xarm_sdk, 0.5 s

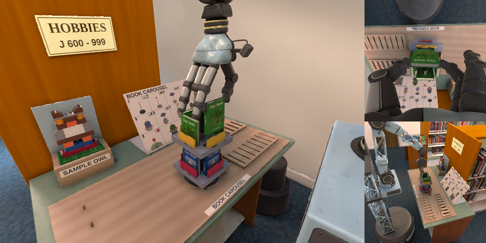R 452 16 322, -2 -1 -100, 19 98 -1, 70, tips 0 -48 176, 30 100 175, 0 45 178, -30 99 175. Camera 182 450 499, 62 -66 -43, -74 -67 -5
arm.set_servo_cartesian([452.3, 16.3, 322.2, -179.3, -0.8, 169.1])
arm.set_gripper_position(388)
arm.move_thumb(0.0, -48.2, 175.5)
arm.move_index(30.3, 99.6, 174.7)
arm.move_middle(0.0, 44.7, 177.8)
arm.move_ring(-30.3, 99.0, 175.1)

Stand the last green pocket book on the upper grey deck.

arm.set_servo_cartesian([455.8, 18.0, 313.2, -179.6, -0.4, 171.6])
arm.set_gripper_position(306)
arm.move_thumb(0.0, -26.0, 171.6)
arm.move_index(30.3, 99.4, 174.8)
arm.move_middle(0.0, 13.4, 170.8)
arm.move_ring(-30.3, 98.8, 175.2)
